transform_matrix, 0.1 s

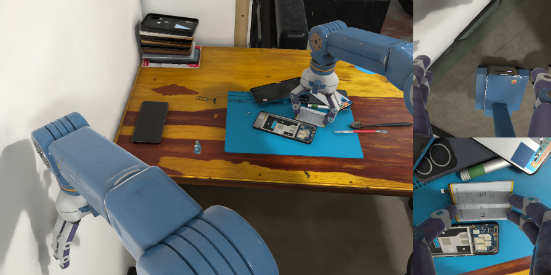R 679 -425 782, 0 -1 -100, -91 -42 1, 65, tips 0 -41 146, 12 41 147, -12 40 146. L 659 225 885, 0 0 -100, 0 -100 0, 126, tips 0 75 145, 12 -74 147, -12 -74 147. Camera 220 331 1533, 54 -45 -71, -65 -76 -1
right matrix: 0.422 -0.907 -0.005 0.679 -0.907 -0.422 -0.005 -0.425 0.003 0.007 -1.000 0.782; gripper: 0.065; thumb: 0.000 -0.041 0.146; index: 0.012 0.041 0.147; middle: -0.012 0.040 0.146
left matrix: 1.000 -0.001 -0.003 0.659 -0.001 -1.000 -0.001 0.225 -0.003 0.001 -1.000 0.885; gripper: 0.126; thumb: 0.000 0.075 0.145; index: 0.012 -0.074 0.147; middle: -0.012 -0.074 0.147

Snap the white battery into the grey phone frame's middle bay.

right matrix: 0.423 -0.906 -0.005 0.680 -0.906 -0.423 -0.003 -0.426 0.001 0.006 -1.000 0.779; gripper: 0.047; thumb: 0.000 -0.036 0.146; index: 0.012 0.036 0.147; middle: -0.012 0.037 0.146
left matrix: 1.000 -0.001 -0.002 0.659 -0.001 -1.000 -0.001 0.225 -0.002 0.001 -1.000 0.885
